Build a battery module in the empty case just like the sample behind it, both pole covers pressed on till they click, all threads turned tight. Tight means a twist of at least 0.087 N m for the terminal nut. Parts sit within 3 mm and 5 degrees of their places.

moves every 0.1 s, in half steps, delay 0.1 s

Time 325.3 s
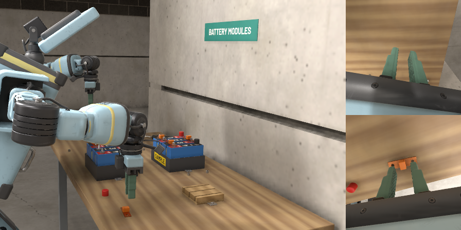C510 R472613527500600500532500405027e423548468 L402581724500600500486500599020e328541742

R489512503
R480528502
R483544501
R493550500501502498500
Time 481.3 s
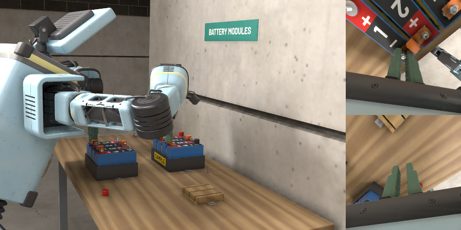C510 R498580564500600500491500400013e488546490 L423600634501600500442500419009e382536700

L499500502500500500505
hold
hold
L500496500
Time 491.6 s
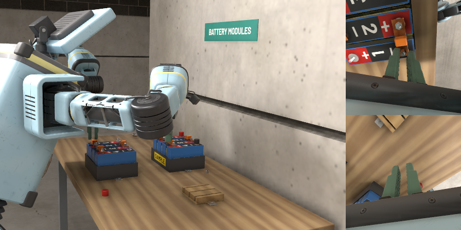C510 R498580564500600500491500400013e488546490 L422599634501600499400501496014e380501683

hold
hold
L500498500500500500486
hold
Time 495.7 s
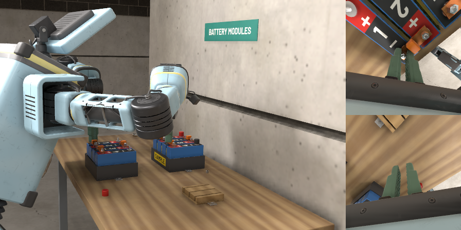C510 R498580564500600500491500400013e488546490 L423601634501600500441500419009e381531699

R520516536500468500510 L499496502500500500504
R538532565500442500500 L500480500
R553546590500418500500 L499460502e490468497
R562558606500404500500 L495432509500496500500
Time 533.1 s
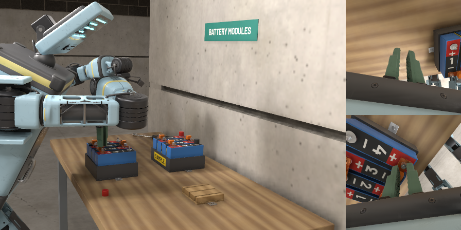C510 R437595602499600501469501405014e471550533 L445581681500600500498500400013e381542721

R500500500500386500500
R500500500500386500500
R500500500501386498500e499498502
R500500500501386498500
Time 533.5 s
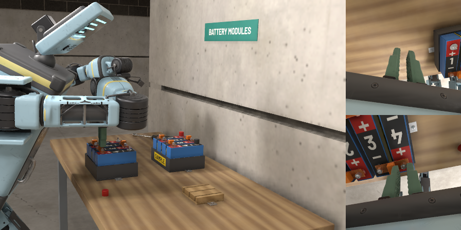C510 R437595602499600501551501414014e471551533 L445581681500600500498500400013e381542721

R500500500500386500500
R500500500500388500500
R500500500500388500500
R500500500501388498500e500496500
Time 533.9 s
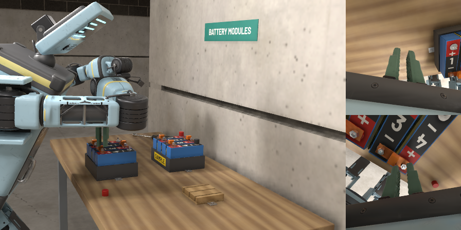C510 R437595602499600501598501482014e471551533 L445581681500600500498500400013e381542721

R500500500501386498500
R500500500501386498500
R500500500500386500500
R500500500500388500500
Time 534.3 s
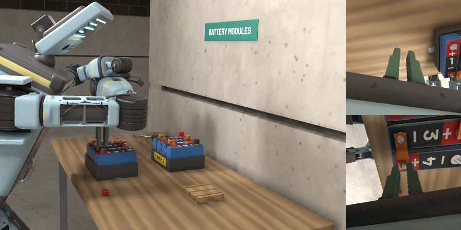C510 R437595602500600502578499563014e471551533 L445581681500600500498500400013e381542721

R500500500500386500500
R500500500501386498500e500494500
R500500500501386498500
R500500500501388498500
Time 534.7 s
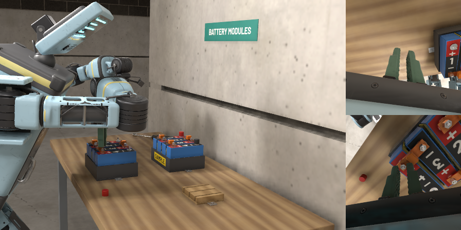C510 R437595602499600501504499600014e471551533 L445581681500600500498500400013e381542721

R500500500500388500500
R500500500500388500500
R500500500500386500500
R500500500501386498500e500496500
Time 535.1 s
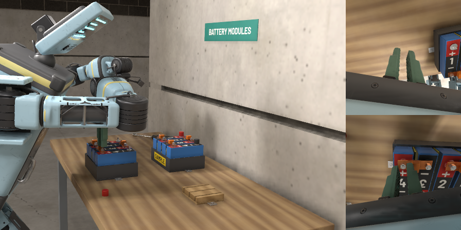C510 R437595602499600501428499569014e471552533 L445581681500600500498500400013e381542721

R500500500501388498500
R500508500500418500500
R500522500500462500500
R500524500500490500500
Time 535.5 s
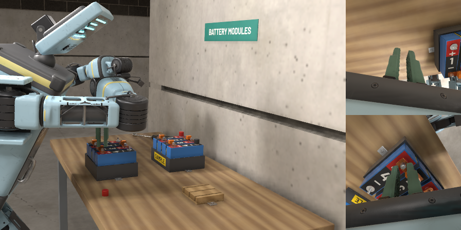C510 R437596602500600501400500500014e471552533 L445581681500600500498500400013e381542721

hold
R500502500
hold
R500500500500500500486
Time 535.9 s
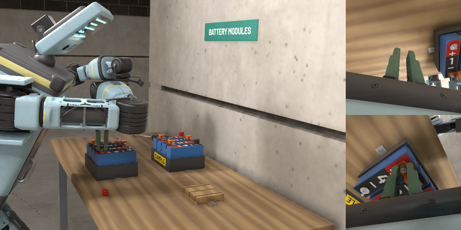C510 R437599602500600501400500495014e471554533 L445581681500600500498500400013e381542721

hold
hold
hold
R500500500500502500500
R500500500500532500500
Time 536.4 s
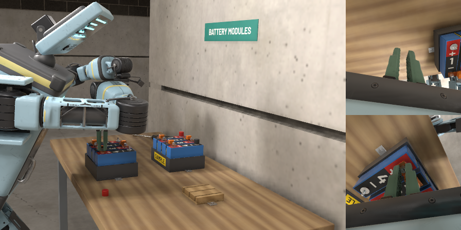C510 R437599602500600501400500495009e471554533 L445581681500600500498500400013e381542721

R500500500500578500500
R500500500500606500500
R500500500500614500500e500498500
R499500502499616502500
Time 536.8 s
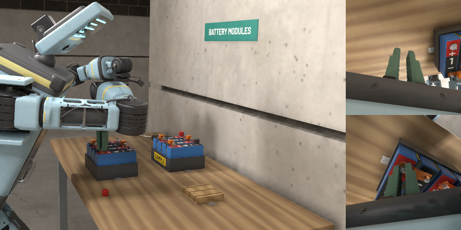C510 R437599602500600501414499552009e471555532 L445581681500600500498500400013e381542721

R499500502499616502500
R499500502500614500500
R499500502500616500500
R499500502502616501500
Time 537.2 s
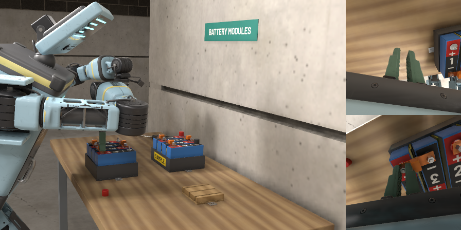C510 R437599602500600501485499599009e470555533 L445581681500600500498500400013e381542721

R499500502502618501500e499500502
R499500502499616502500
R499500502499616502500
R499500502502616501500
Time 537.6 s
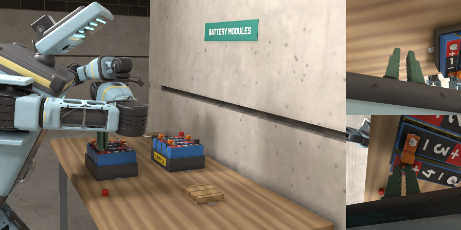C510 R437599602500600501566500575009e470556533 L445581681500600500498500400013e381542721

R499500502502616501500
R499500502500616500500
R499500502499616502500e499500502
R501500503502616501500
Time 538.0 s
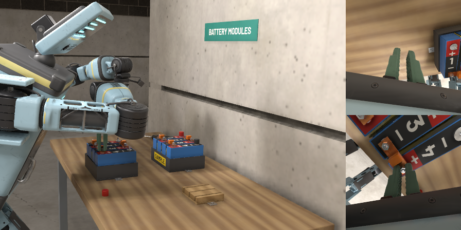C510 R437599602500600501600500497009e470557533 L445581681500600500498500400013e381542721

R501500503502616501500
R501500503502616501500
R501500503500616500500
R501500503500616500500
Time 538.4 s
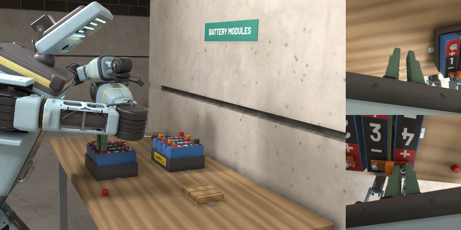C510 R437599602500600501562501422009e470558533 L445581681500600500498500400013e381541721

R501500503502616501500e499504502
R501500503502616501500
R501500503502616501500
R501500503500588500500
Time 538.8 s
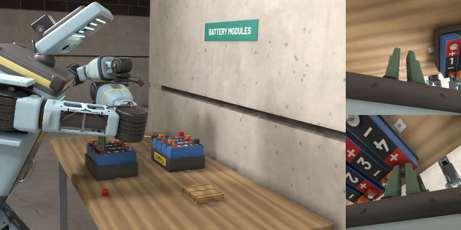C510 R437599602499600501481501402009e470560533 L445581681500600500498500400013e381542721

R501500503500540500500
hold
hold
R502500501502502501510 L509504505500488500500
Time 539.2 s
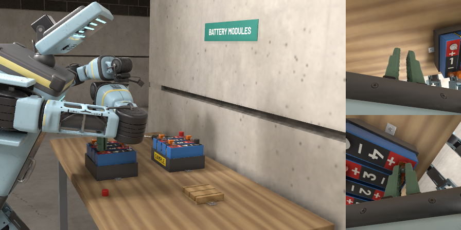C510 R437599602499600501454500411009e470561534 L445581681500600500498500400013e381542721

R502498501502500501504 L522510511500472500510
R501482503e504472498 L540518519500450500500
R501460503e506436501 L555526529500428500500
R502430492e507408488 L565534532500412500500
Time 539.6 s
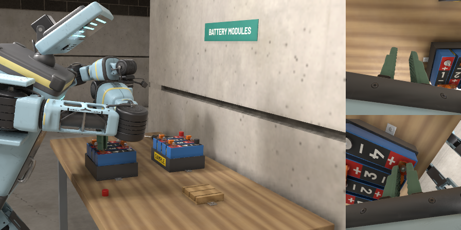C510 R437597602499600501454500411013e470559533 L451584684500600500526500404023e383541721

R506414475500500500500e505398473 L568540534500408500500
R515428444e505418442 L571544534501406498500
R522454413e506458408 L571548534503404499500
R530476389e504488381 L574546533500404500500
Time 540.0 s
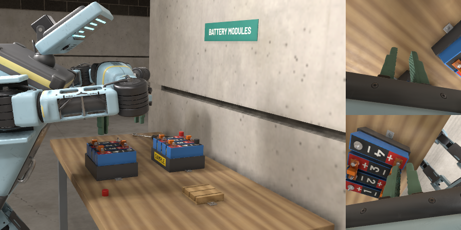C510 R439581594500600501454501411013e471540526 L466593692499600500583500444023e392541719

R534494378e491482364 L574546533500404500500
R533502373e479488354 L573548535501404498500
R533500373 L573544535501406498500
R533500373 L571540534500404500500
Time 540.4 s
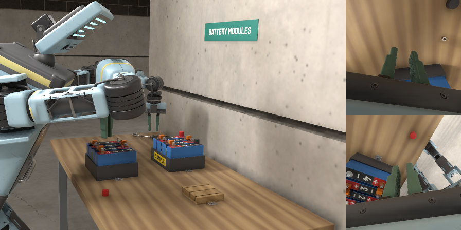C510 R447579567500600502454502411013e470536497 L482603700500600500599500512023e404541716

R534500371497500501500 L574534533500404500500
R533502373 L567528531503412499500
R533502373 L558522528503424499500
R533500375 L541512518501446498500
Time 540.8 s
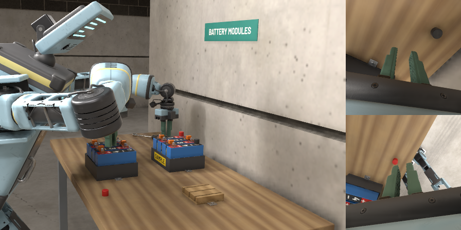C510 R455580540500600501454501411013e458541467 L496611707500600500569500572023e418544709

R534500374 L526508511499466497500
R533500373 L512504507500484500500
R532500374 L503500502500496500500
R532500381
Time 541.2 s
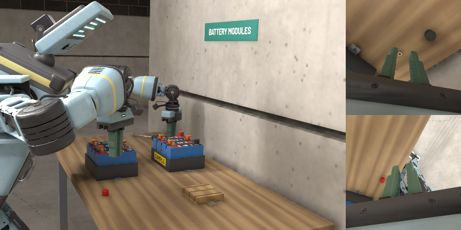C510 R463579512500600501454501411013e437545445 L501612710500600500551500586023e424546704

R528500395
R523500423
R515500453
R506502478
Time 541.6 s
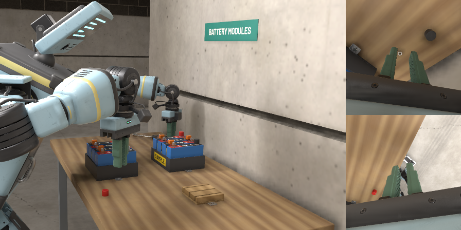C510 R469579492500600501454501411013e420546436 L501612710500600500552500586023e424546704

hold
R502500501
hold
L504504498
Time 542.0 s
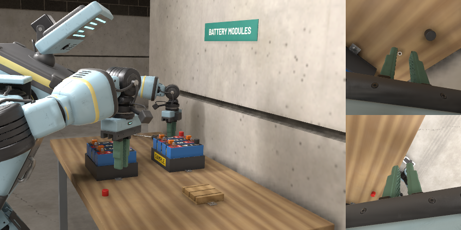C510 R469580490500600500454500411013e419546435 L501612710500600500552500586023e424546704

L513518489500494500500
R500500500 L526534481500488500500
L530550478500486500500e537518469
L526558481502488501500
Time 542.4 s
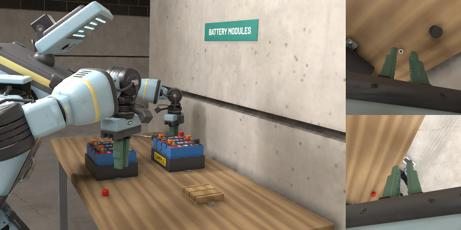C510 R469579490500600500454500411013e419546435 L505617707500600500547500588023e428548702

L515546490
L505530496500498500500
L500512500
L500504500
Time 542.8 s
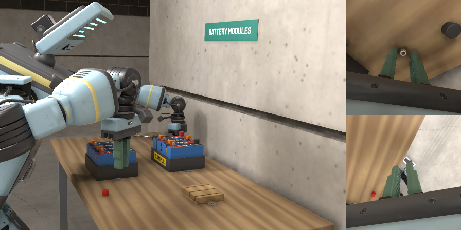C510 R469579490500600500454500411013e419546435 L507626705500600500543500590023e433552697

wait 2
L500502500
L498504499
L498504499
L499502502500500500477
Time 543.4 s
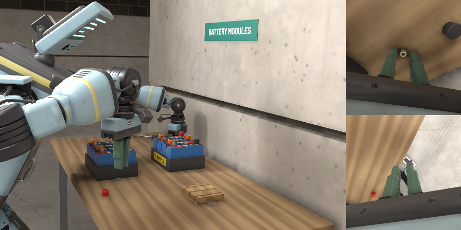C510 R469579490500600500454500411013e419546435 L507627705500600500543500590023e433553697

L499500502
hold
hold
L500496500
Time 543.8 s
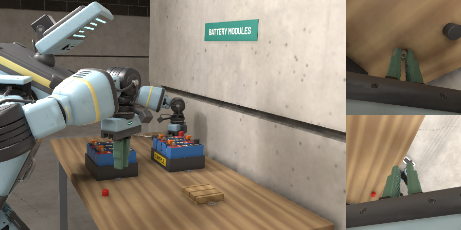C510 R469579490500600500454500411013e419546435 L507627705500600500543500590009e433553697

L500482500
L496462495500496500500
L484436481500484500500
L467414461500470500500
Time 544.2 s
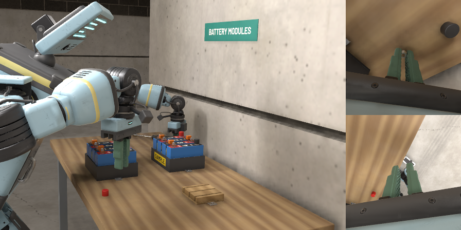C510 R469580490500600500454500411013e419546435 L507623705500600500542500591009e432551698

L450408439500454500500
L436414424499440502500
L430420415501434503500
L427426412501432503500
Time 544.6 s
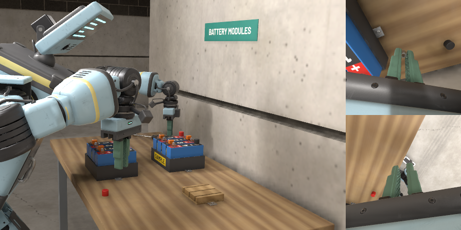C510 R469579490500600500454500411013e419546435 L497604692501600500510500599009e421540706

L426442411501430503500e468466514
L426468411499428502500e479474508
L426488411499428502500e485482505
L427498409499428502500
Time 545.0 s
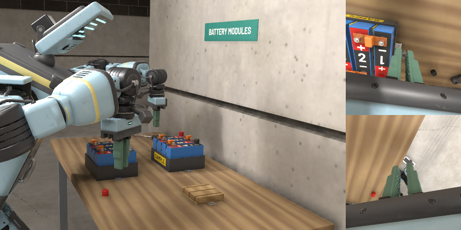C510 R469580490500600500454500411013e419547435 L482592673501600501459500591009e414533710

L427502409499428502500
L428502410499430502500
L429500408500430500500
L430500411500430500500e526476476
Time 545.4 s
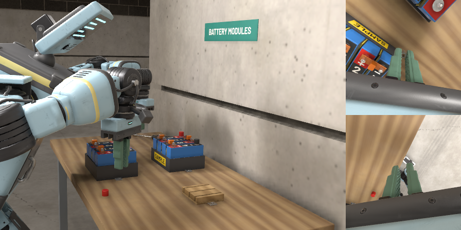C510 R469580490500600500454500411013e419546435 L466591653501600500418500557009e414531709

L435502418499436502500e529472471
L452506441499452502500
L470512461499470502500
L486520480499486502500
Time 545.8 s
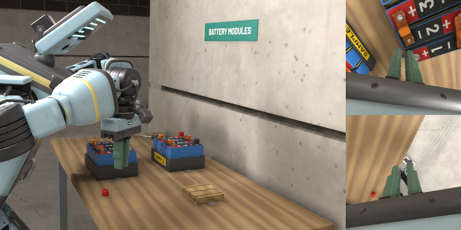C510 R469580490500600500454500411013e419547435 L453592636500600501401500516009e419526704

L497524493
L500516500
hold
hold
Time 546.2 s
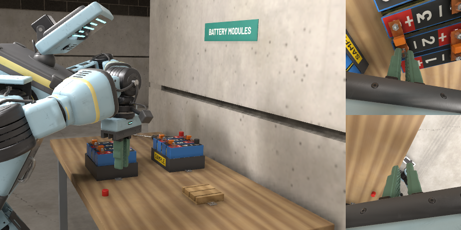C510 R469579490500600500454500411013e419547435 L451595633499600500400499510009e421527703

L500504504498498499500
L499508506
L500508504498498499500
L499506502
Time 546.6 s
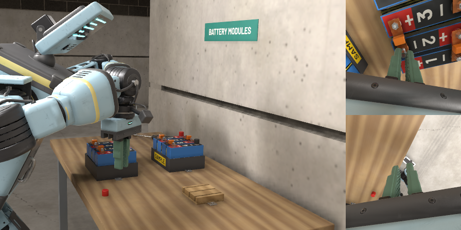C510 R469579490500600500454500411013e419547435 L451596634500600499400500509009e420528704

L500506500
L501506498
L501506498
L502504501
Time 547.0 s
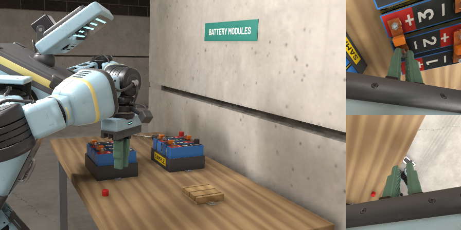C510 R469579490500600500454500411013e419547435 L451598634500600499400500508009e420529704

L501502503
hold
L500502500
L498502499
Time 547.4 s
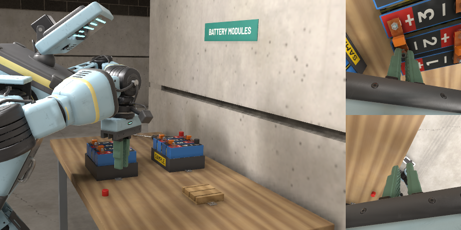C510 R469579490500600500454500411013e419547435 L451598634500600499400500508009e420529705

L498502499
L500504500
L502506501
L502506501
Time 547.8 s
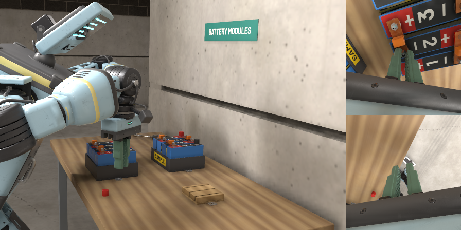C510 R469579490500600500454500411013e419547435 L451599634500600499400500508009e421529705

hold
R500500500
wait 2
L502504501500548500500
L502504501500598500500e502506501
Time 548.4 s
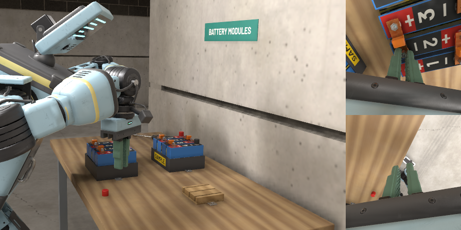C510 R469579490500600500454500411013e419547435 L451599634500600499400500508009e421530705

L502504501500616500500
L500504500500616500500e501506503
L500504500500616500500
L500504500500618500500e501502498
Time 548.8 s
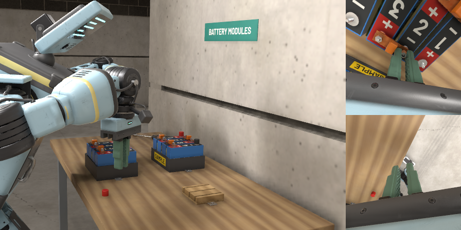C510 R469580490500600500454500411013e419546435 L451599634500600499435501576009e421531705

Re503500499 L500504500500618500500
L500504500500618500500
L500504500500618500500
L500504500500616500500
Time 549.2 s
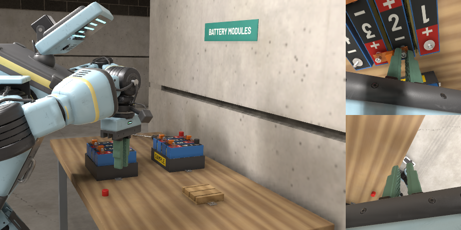C510 R469579490500600500454501411013e419546435 L451599634500600499518501598009e421531705

L500504500500616500500e501510503
L500504500500616500500
L500504500500616500500e501506503
L501504503500614500500
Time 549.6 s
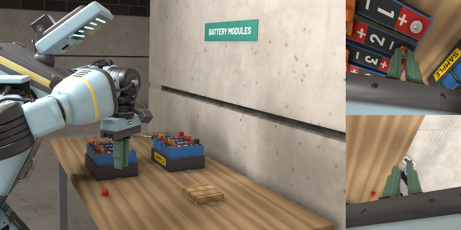C510 R469579490500600500454500411013e419546435 L451599634500600499587500549009e421534705

Re501498498 L501504503500614500500e499502502
L501504503500616500500
L501504503500616500500e499506502
L502504501500616500500
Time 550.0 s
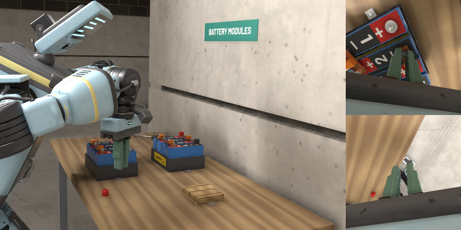C510 R469580490500600500454500411013e419545435 L451599634500600499594499465009e421535705

L502504501500616500500e503506499
L502504501500616500500
L502504501500616500500e502504501
L502504501500616500500
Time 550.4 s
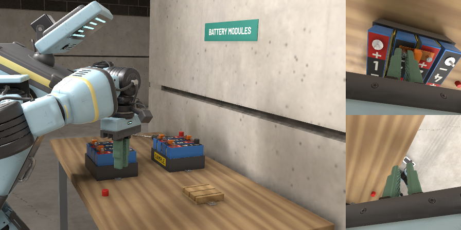C510 R469579490500600500454500411013e419545435 L451599634500600499533499406009e421536706

L502504501500616500500e502502501
L502504501500608500500
L502504501500566500500
L502504501500524500500
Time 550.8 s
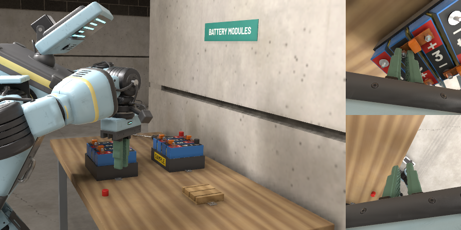C510 R469579490500600500454500411013e419546435 L451600634500600499451499413009e421536706

hold
hold
L500500500500500500500
hold
hold
